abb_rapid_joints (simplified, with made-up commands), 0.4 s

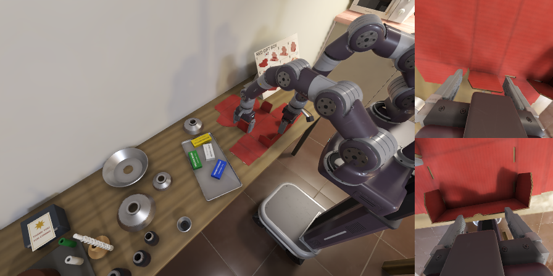R joints -30 34 31 104 0 12 28, 352 -20 88, 0 0 -100, 4 -100 0, 92. L joints -9 61 19 66 0 35 -78, 533 112 40, -1 0 -100, -100 -5 1, 94. Torso joints 776. Base. Camera 128 723 844, 46 -40 -79, -66 -75 -1
T_ROB_R: MoveAbsJ [-30.0,33.7,30.6,103.6,-0.4,12.0,27.9], v10, fine, tool0;
T_ROB_R: g_MoveTo 91.9;
T_ROB_L: MoveAbsJ [-9.2,61.3,19.0,65.7,-0.2,34.8,-77.7], v10, fine, tool0;
T_ROB_L: g_MoveTo 93.8;
Set_torso [775.7];
Set_base [0.0,0.0,0.0];

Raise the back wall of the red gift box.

T_ROB_R: MoveAbsJ [-29.9,35.3,31.0,102.5,0.3,11.1,27.1], v20, fine, tool0;
T_ROB_L: MoveAbsJ [-9.3,60.8,19.6,66.4,-0.2,33.7,-77.5], v10, fine, tool0;
Set_torso [774.7];
Set_base [0.0,-0.1,0.0];
